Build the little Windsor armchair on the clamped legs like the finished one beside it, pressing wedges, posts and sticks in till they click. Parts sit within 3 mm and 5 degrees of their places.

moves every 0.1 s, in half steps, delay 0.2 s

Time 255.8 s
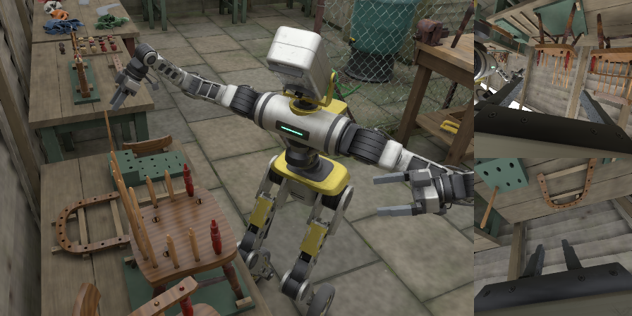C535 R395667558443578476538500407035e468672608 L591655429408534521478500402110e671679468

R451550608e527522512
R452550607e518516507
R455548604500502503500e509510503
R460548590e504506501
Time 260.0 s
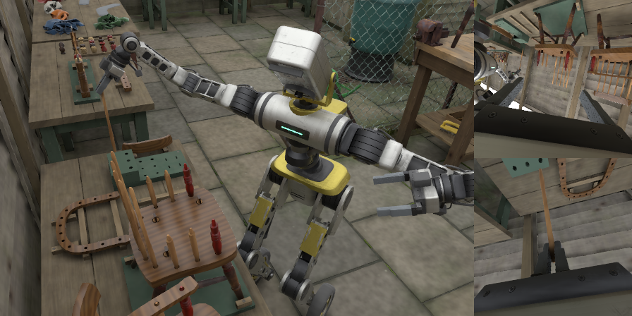C535 R382658567442578477537501407009e460663603 L590655429408534521478500402110e671678468

R546468383500500497500
R546468386500500497500
R546466386501500496500
R548466385
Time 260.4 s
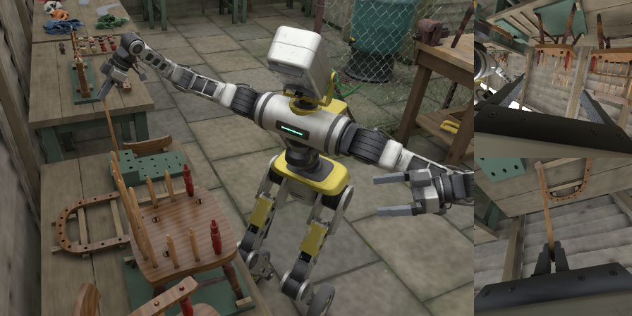C535 R391651541444580478537501407009e453654595 L590655429408534521478500402110e671678468

R548466385500498497500e474440435
R546466386500498497500
R546464386500500497500
R548470385
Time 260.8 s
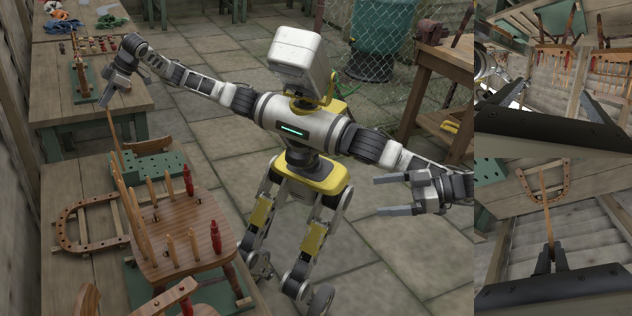C535 R401644516446581479537500407009e446641580 L590655429408534521478500402110e671678468

R548472385500500497500
R549478383e504446407
R549486383
R549494389500500500500
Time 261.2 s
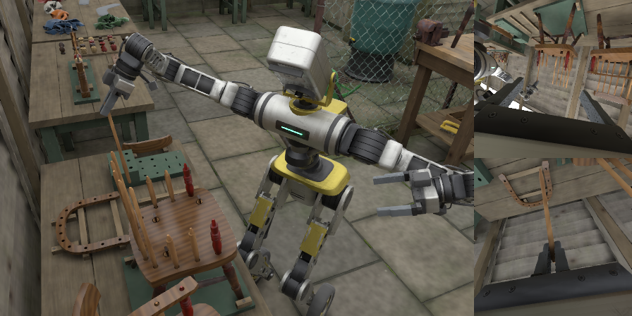C535 R411637490448583479537500407009e444629559 L590655429408534521478500402110e671678468

R545502396
R535510417
R527516443
R516518469
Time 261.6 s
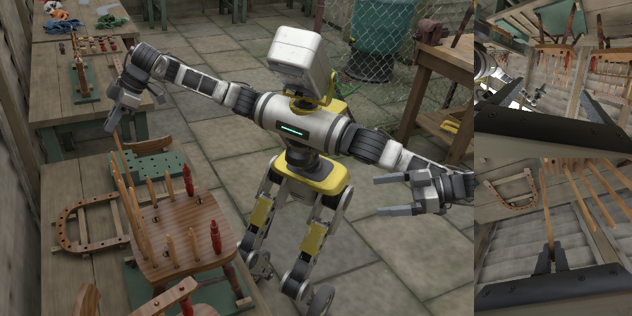C535 R421636466448583480537501407009e447623540 L590655429408534521478500402110e671678468

R507516487
R503512497500498500500
R500508500
hold
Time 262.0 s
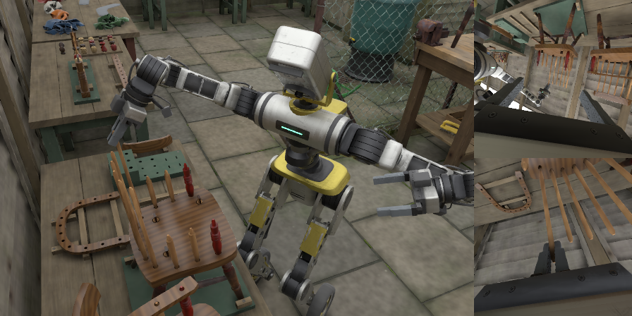C535 R424640459448583479537500407009e448624537 L591655429408534521478500402110e671678468

hold
hold
R501508504
R503518506499500499500e496502513
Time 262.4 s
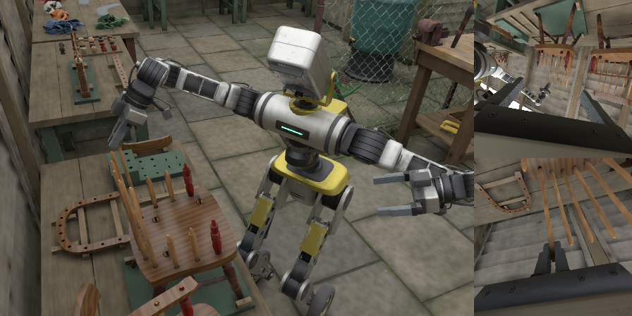C535 R424641459448583479538500407009e447624537 L591655429408534521478500402110e671678468

R501524504
R501526501
R503528500
R504526501
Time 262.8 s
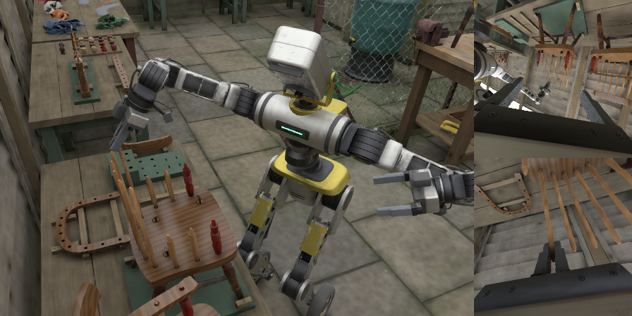C535 R424646460448583479537499407009e446626539 L591655429408534521478500402110e671678468

R503524503
R503528500
R499534499
hold
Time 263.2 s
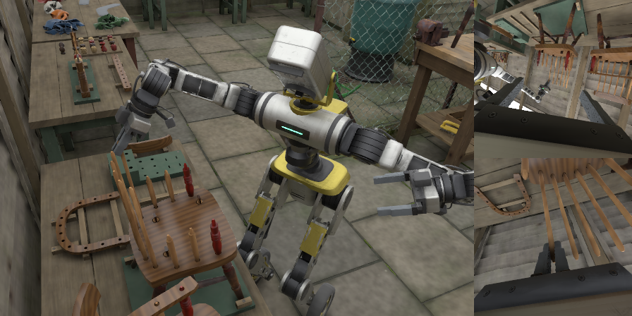C535 R425648461447582478537499407009e445627540 L591655429408534521478500402110e671678468

R499514499
R497498497
R497494497
R500492500
